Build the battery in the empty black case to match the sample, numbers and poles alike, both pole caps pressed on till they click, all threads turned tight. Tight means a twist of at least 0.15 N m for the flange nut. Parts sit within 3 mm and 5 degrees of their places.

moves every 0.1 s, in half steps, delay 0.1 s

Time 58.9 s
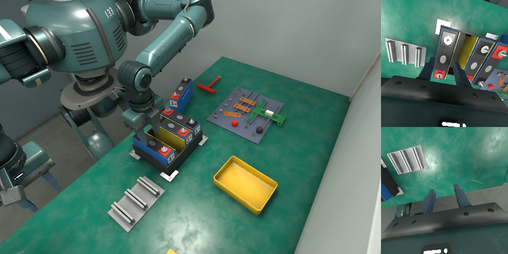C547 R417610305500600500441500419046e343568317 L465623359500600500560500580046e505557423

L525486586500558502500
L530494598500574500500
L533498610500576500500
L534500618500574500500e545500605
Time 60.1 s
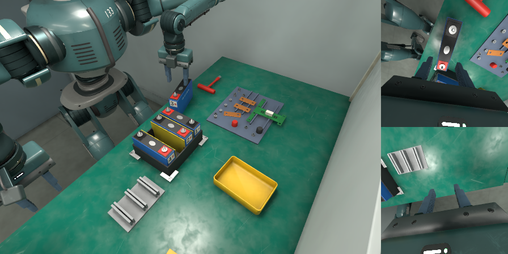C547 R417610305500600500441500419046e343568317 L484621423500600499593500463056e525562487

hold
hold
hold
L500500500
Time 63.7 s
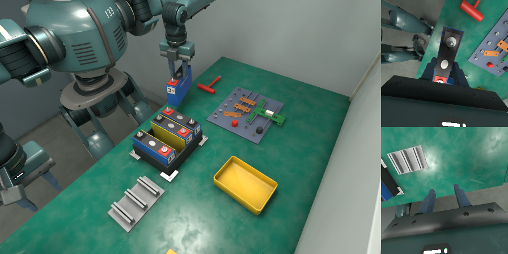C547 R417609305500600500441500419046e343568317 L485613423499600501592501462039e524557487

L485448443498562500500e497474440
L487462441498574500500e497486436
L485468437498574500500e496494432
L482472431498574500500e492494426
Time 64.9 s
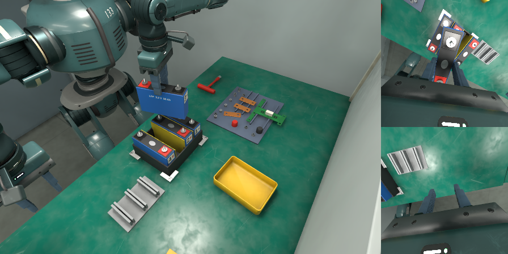C547 R417610305500600500441500419046e343568317 L475596378500600500462500407039e516553440

L485532441498526498500e474518452
L488538459500512500500e483522467
L496534482e495518486
L500518496e500506498
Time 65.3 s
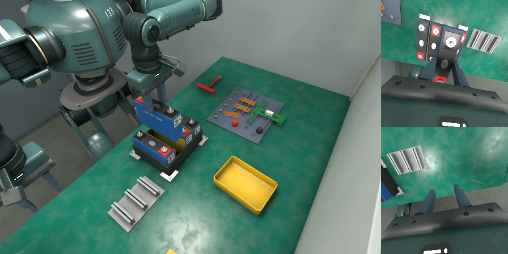C547 R417610304500600500441500419046e343568317 L472603366500600500440500420039e511557431

hold
hold
hold
hold
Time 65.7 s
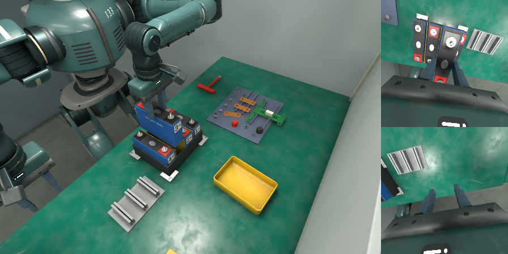C547 R417610305500600500441500419046e343568317 L472606366500600500440500420039e511559430

hold
L498492500
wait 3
L500508504
L501524506
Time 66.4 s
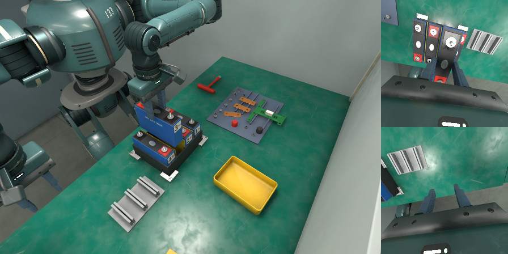C547 R417610305500600500441500419046e343568317 L472606365500600500440500420039e511558430

L500536504
L500538500
L500530500
L500522502
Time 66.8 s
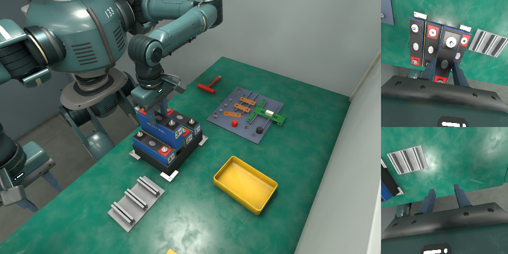C547 R417610305500600500441500419046e343568317 L472614366500600500440500420039e512563430

L498522502
L498530502
L498538500
L500538500
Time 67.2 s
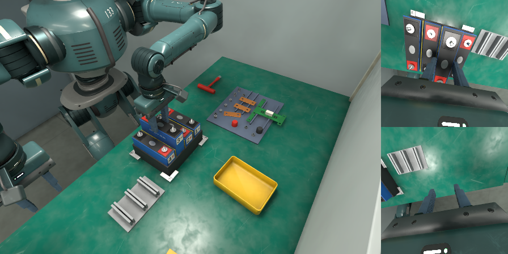C547 R417610305500600500441500419046e343568317 L472621366500600500440500420039e512567430

L498528500
L498512500
L498502502
hold
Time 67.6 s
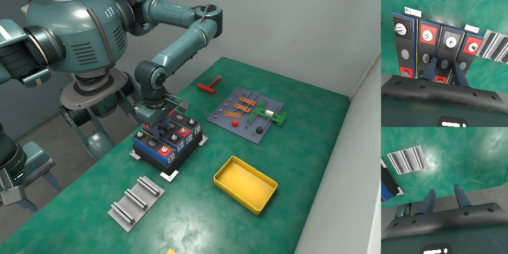C547 R417610305500600500441500419046e343568317 L472629366500600500440500420039e512571430

hold
L500494500500500500507
hold
L500500500500500500510
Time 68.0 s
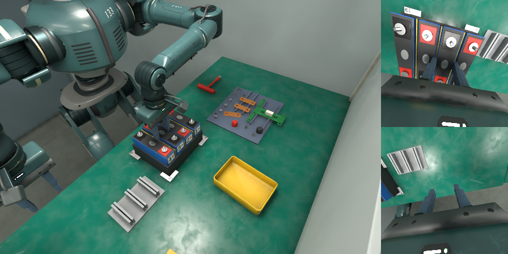C547 R417610305500600500441500419046e343568317 L472630366500600500440500420039e512571430

L500500500500500500507
L500504502500500500500
hold
L500488502
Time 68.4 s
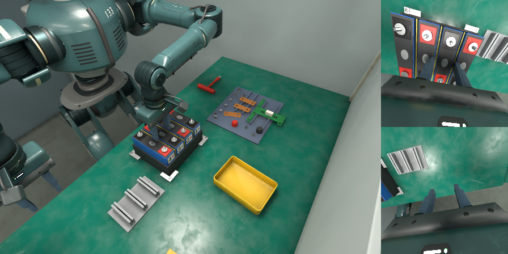C547 R417610305500600500441500419046e343568317 L472630366500600500440500420046e512571430

L500462500
L513448509
L538448527
L556464539500488500490
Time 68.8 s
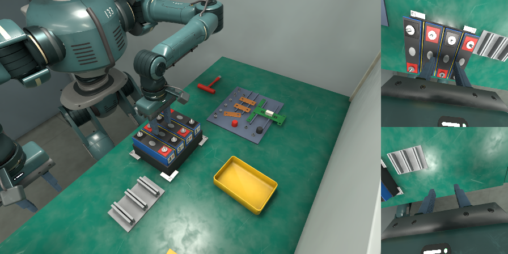C547 R417610305500600500441500419046e343568317 L474621368500600500440500420046e513567431

L560484543500468500500
L554498540502450500500
L547504534502434500500
L545504532502426500500
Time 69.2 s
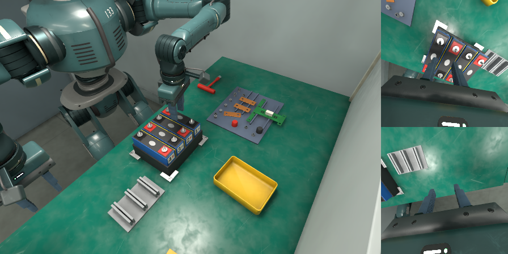C547 R417610305500600500441500419046e343568317 L486618377500600500466500406036e520565443

L547506534502424500500e516492545
L549508536500424500500
L551508538500424500500
L556510539500424500500
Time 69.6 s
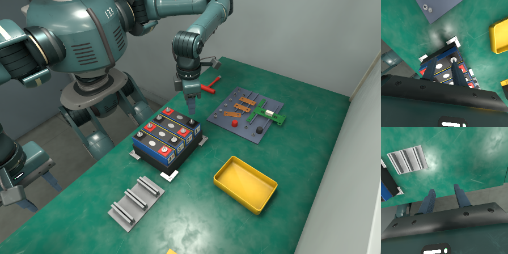C547 R417610305500600500441500419046e343568317 L497620384500600500524500403036e523564454

L560512543502424500500
L562514545502424500500
L564514547500424500500
L566516549500424500500
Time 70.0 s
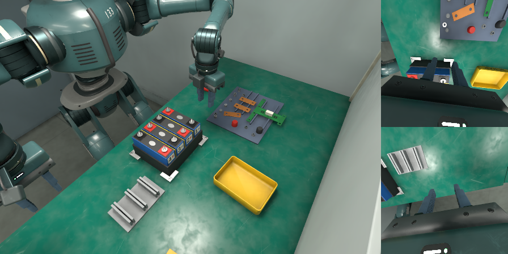C547 R417610305500600500441500419046e343568317 L509622393500600500568500427036e526566466

L566516547502426500500
L564516545502424500500e500504546
L560518543502424500500e498498546
L556516539500426498500e497504540
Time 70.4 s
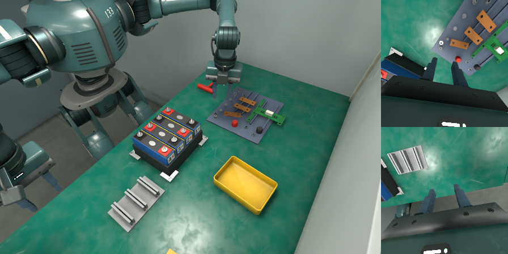C547 R417610305500600500441500419046e343568317 L525626405499600500599501485036e526568479

L553516538500424498500e497510536
L551516536500424500500e497506530
L547516534502426500500
L543514531502424500500
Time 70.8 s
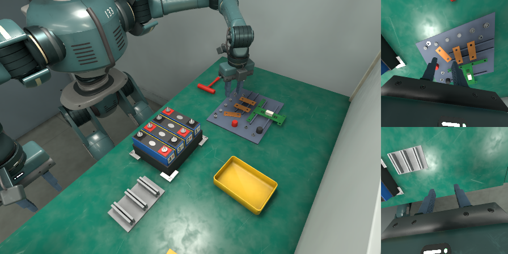C547 R417610305500600500441500419046e343568317 L536630413500600500591501542036e526569487

L541516529500424500500
L547522534500442498500
L562534545502470498500
L560542543500490500500
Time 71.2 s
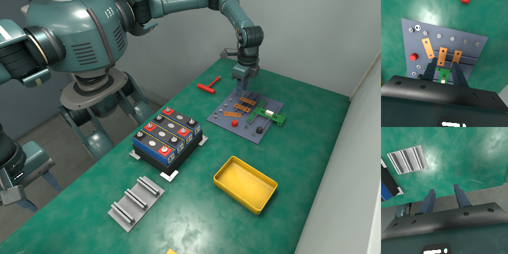C547 R417610305500600500441500419046e343568317 L547634421500600500561500579036e525571492

L539542529
L519530514
L506514505
hold
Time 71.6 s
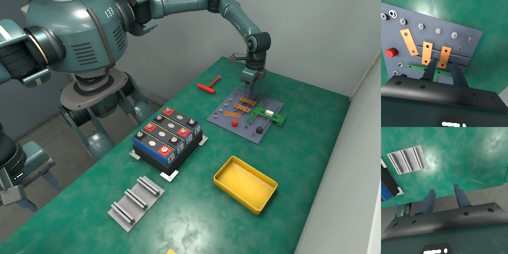C547 R417610305500600500441500419046e343568317 L554642426500600500559501581036e524574495

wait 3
L500500498
hold
L500500498
hold
hold
L502518498
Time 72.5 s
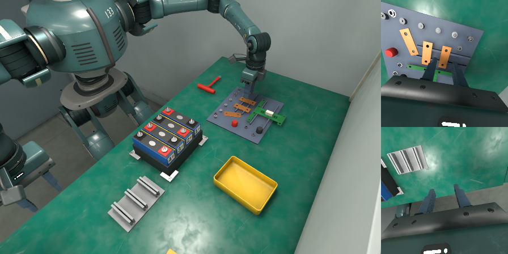C547 R417610305500600500441500419046e343568317 L554642426500600500559500580036e524574494

L502534498502500500500
L502538498
L502532500
L500520500
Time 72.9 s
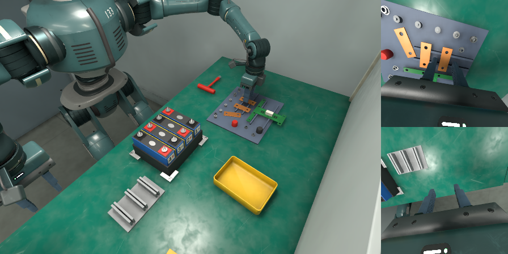C547 R417610305500600500441500419046e343568317 L555648426500600500559500581036e525576493

L500508500
L500502500
hold
L500500500500500500464
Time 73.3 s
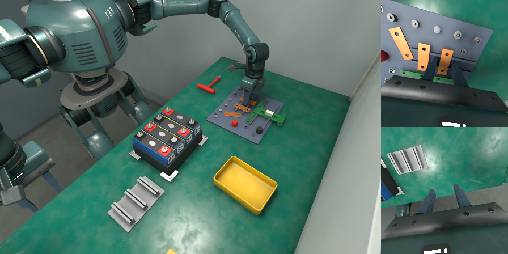C547 R417610305500600500441500419046e343568317 L555650426500600500559500581036e525577492

hold
hold
hold
hold
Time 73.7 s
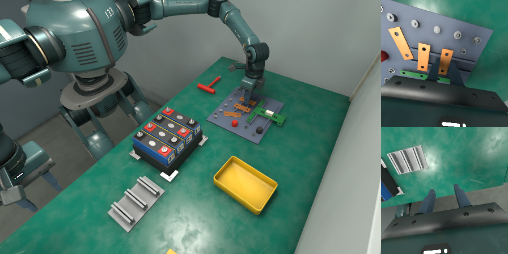C547 R417610305500600500441500419046e343568317 L555651426500600500559500581024e525577492

hold
L488478495
L471456486500502500500e500478504
L446450474500510500500e500472504
L421454465500522500500
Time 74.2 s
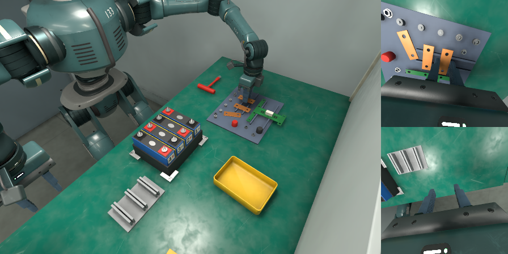C547 R417609305500600500441500419046e343568317 L552646424500600500560500580023e525575493

L410458457500546500500
L408462458500566502500
L404462456500572502500
L398462452500570502500
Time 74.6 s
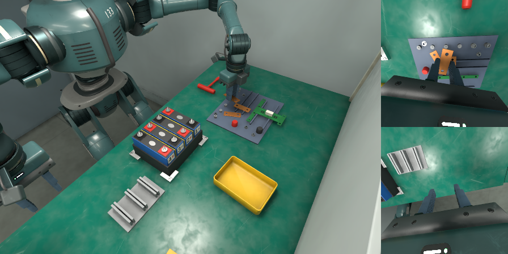C547 R417610305500600500441500419046e343568317 L533636416501600500583499556023e525571490

L391462449500566502500
L391466451500562502500e502478432
L393466451500564502500
L391466451498568502500
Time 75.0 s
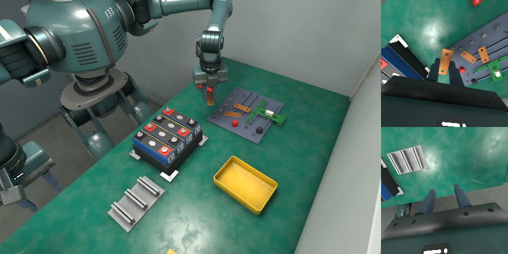C547 R417610305500600500441500419046e343568317 L513629406501600501599499514023e526568478

L398470452498572502500
L406476458500570502500
L410480459500556502500
L418486461498538500500
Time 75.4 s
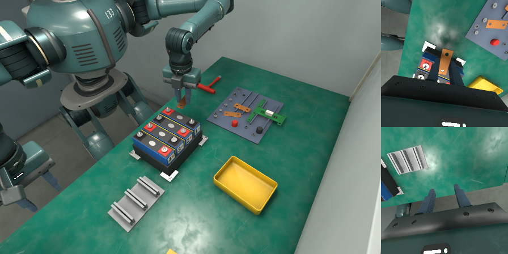C547 R417610305500600500441500419046e343568317 L487622394500600501590500456023e525564459

L435498471498518500500
L454508480
L477508490
hold
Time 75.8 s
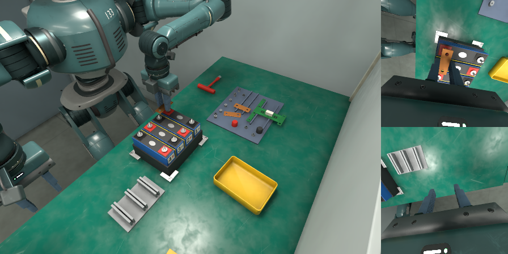C547 R417610305500600500441500419046e343568317 L472621387501600500580500440023e520564446

L500500500
hold
L500502500502500500507
L502510500
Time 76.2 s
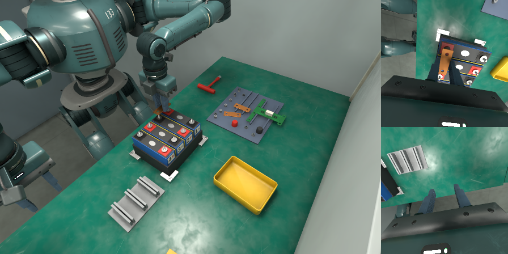C547 R417610305500600500441500419046e343568317 L472621387500600500580500441023e520564445

L502518500
L502520500
L502518502
L500518502
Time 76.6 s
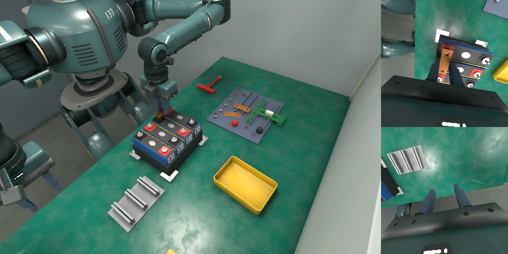C547 R417610305500600500441500419046e343568317 L472625387500600501580500441023e520566445

L500516500
L500510500
hold
hold
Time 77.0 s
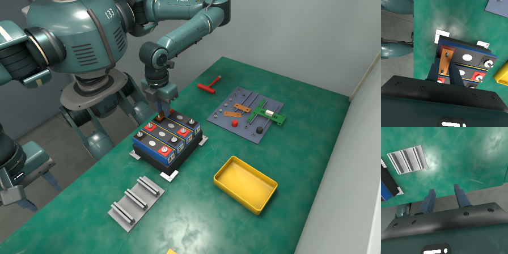C547 R417610305500600500441500419046e343568317 L472628387500600501580500441023e520567445

L500500500500500502510
L500500500500500502509
L500500500500500500500
hold
L502488500
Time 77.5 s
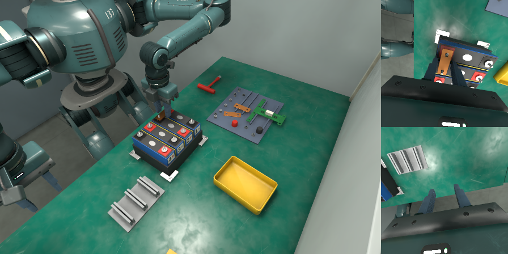C547 R417610305500600500441500419046e343568317 L472628387500600501580501441032e520567445

L508464501e501476506
L531456509500496500504e508470527
L562472523500488500500
L583492531500468500500
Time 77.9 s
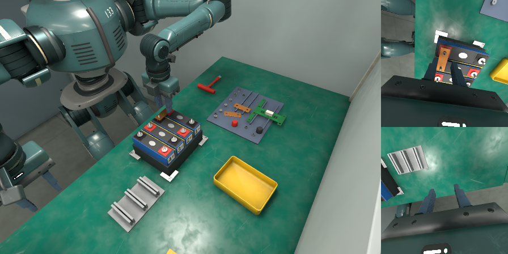C547 R417609305501600500441500419046e343568317 L475622388500600501581500442035e521563448

L583502531500444500500
L587510533502430500500
L595518534502426498500
L602522538500428498500
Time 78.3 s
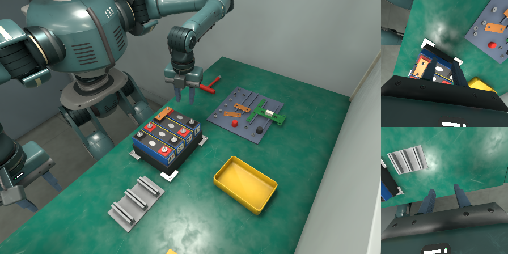C547 R417610305500600500441500419046e343568317 L494621395499600501597501476036e525564464

L608526541500428498500
L608526539502430498500
L604528537502428500500e498506550
L597530536500426500500
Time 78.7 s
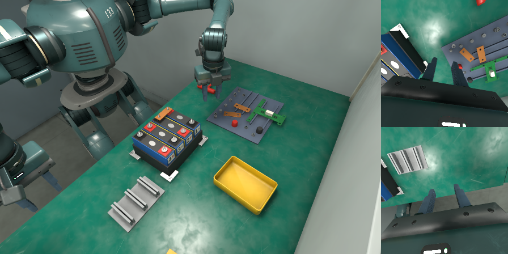C547 R417610305500600500441500419046e343568317 L514626403500600500597500525036e526568479

L587528533500426498500
L579530529502442498500
L579538529502462498500
L566542525500480498500
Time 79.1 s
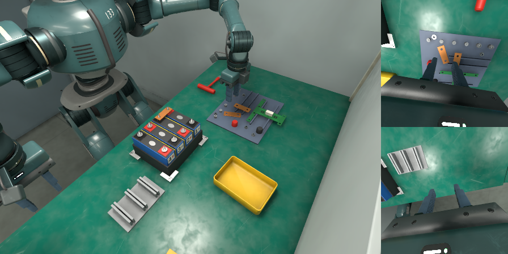C547 R417609305500600500441500419046e343568317 L537633412499600500566500575036e526570486

L542542517
L521530508
L508512503
hold
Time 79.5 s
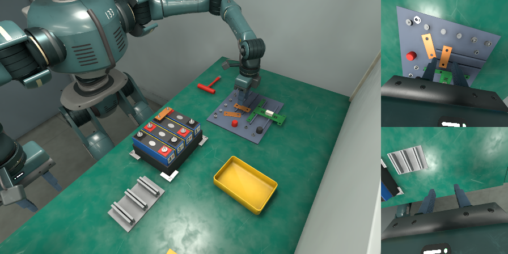C547 R417610305500600500441500419046e343568317 L547641416499600500559500581036e526574487

hold
hold
L500520498
L500538498
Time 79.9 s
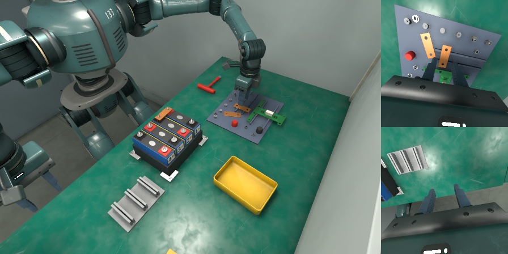C547 R417610305500600500441500419046e343568317 L548642416500600500559500580036e526574487

L498540500
L498530500
L500518500
hold
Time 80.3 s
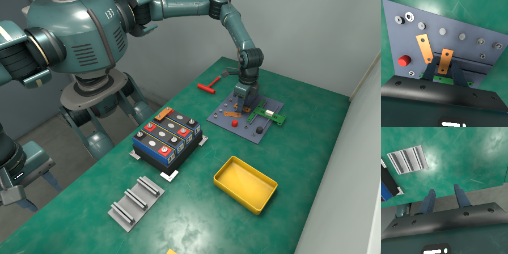C547 R417610305500600500441500419046e343568317 L547650416500600500559500580036e526577486

L500502500
L500502500500500500464
hold
hold
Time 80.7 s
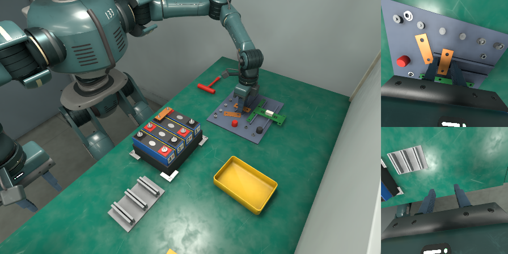C547 R417610305500600500441500419046e343568317 L547651415500600500559500581028e526577485

hold
hold
hold
L494474497
L487450489500504500500
